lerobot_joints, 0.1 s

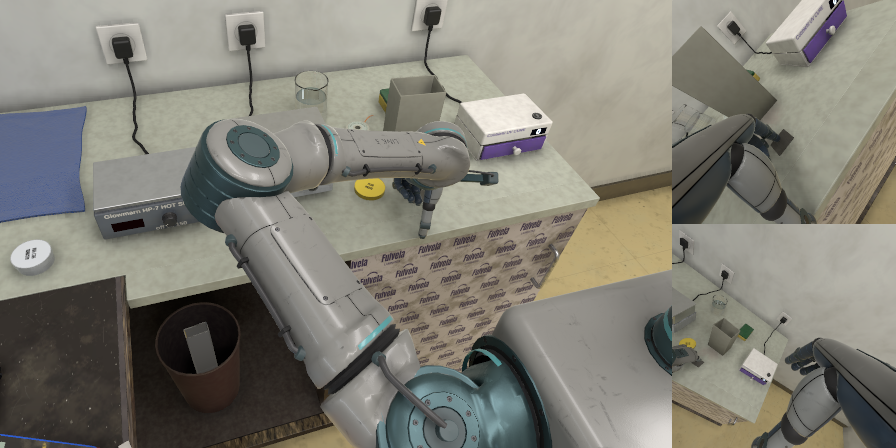R joints 158 48 74 84 -21 -132 85, 439 -234 1223, -9 1 -100, 99 -6 -9, 93, tips 15 -10 122, 21 103 119, 4 105 123, -13 105 119, -28 101 98. L joints 112 28 62 109 -92 -64 91, 517 -15 773, -8 3 -100, -95 29 9, 65, tips 15 10 122, 16 -104 118, 7 -36 87, -9 -31 78, -19 -32 71. Torso joints 651. Camera -65 348 1439, 64 -22 -73, -28 -96 5
{"right_j1.pos": 157.8, "right_j2.pos": 48.5, "right_j3.pos": 73.7, "right_j4.pos": 83.8, "right_j5.pos": -21.0, "right_j6.pos": -131.9, "right_j7.pos": 85.4, "right_grip.pos": 100, "right_thumb_x.pos": 14.8, "right_thumb_y.pos": -9.7, "right_thumb_z.pos": 122.0, "right_index_x.pos": 21.3, "right_index_y.pos": 103.4, "right_index_z.pos": 119.1, "right_middle_x.pos": 3.9, "right_middle_y.pos": 105.1, "right_middle_z.pos": 122.9, "right_ring_x.pos": -12.5, "right_ring_y.pos": 105.4, "right_ring_z.pos": 119.5, "right_little_x.pos": -28.4, "right_little_y.pos": 101.5, "right_little_z.pos": 98.4, "left_j1.pos": 112.0, "left_j2.pos": 27.9, "left_j3.pos": 62.4, "left_j4.pos": 109.3, "left_j5.pos": -92.0, "left_j6.pos": -64.0, "left_j7.pos": 90.7, "left_grip.pos": 70, "left_thumb_x.pos": 14.9, "left_thumb_y.pos": 10.0, "left_thumb_z.pos": 122.0, "left_index_x.pos": 15.6, "left_index_y.pos": -103.9, "left_index_z.pos": 118.3, "left_middle_x.pos": 6.6, "left_middle_y.pos": -36.4, "left_middle_z.pos": 87.3, "left_ring_x.pos": -8.6, "left_ring_y.pos": -31.3, "left_ring_z.pos": 78.3, "left_little_x.pos": -18.6, "left_little_y.pos": -32.0, "left_little_z.pos": 71.2, "t1.pos": 650.7}

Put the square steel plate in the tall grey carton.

{"right_j1.pos": 157.7, "right_j2.pos": 48.5, "right_j3.pos": 73.7, "right_j4.pos": 83.7, "right_j5.pos": -21.1, "right_j6.pos": -131.9, "right_j7.pos": 85.3, "right_grip.pos": 100, "right_thumb_x.pos": 14.8, "right_thumb_y.pos": -9.7, "right_thumb_z.pos": 122.0, "right_index_x.pos": 21.3, "right_index_y.pos": 103.4, "right_index_z.pos": 119.1, "right_middle_x.pos": 3.9, "right_middle_y.pos": 105.1, "right_middle_z.pos": 122.9, "right_ring_x.pos": -12.6, "right_ring_y.pos": 105.3, "right_ring_z.pos": 119.5, "right_little_x.pos": -28.4, "right_little_y.pos": 101.5, "right_little_z.pos": 98.4, "left_j1.pos": 111.9, "left_j2.pos": 27.2, "left_j3.pos": 61.9, "left_j4.pos": 111.0, "left_j5.pos": -93.8, "left_j6.pos": -63.8, "left_j7.pos": 93.8, "left_grip.pos": 70, "left_thumb_x.pos": 15.0, "left_thumb_y.pos": 9.7, "left_thumb_z.pos": 122.0, "left_index_x.pos": 15.8, "left_index_y.pos": -103.4, "left_index_z.pos": 119.0, "left_middle_x.pos": 6.3, "left_middle_y.pos": -36.4, "left_middle_z.pos": 87.9, "left_ring_x.pos": -8.6, "left_ring_y.pos": -31.0, "left_ring_z.pos": 78.4, "left_little_x.pos": -17.9, "left_little_y.pos": -32.0, "left_little_z.pos": 71.8, "t1.pos": 650.6}
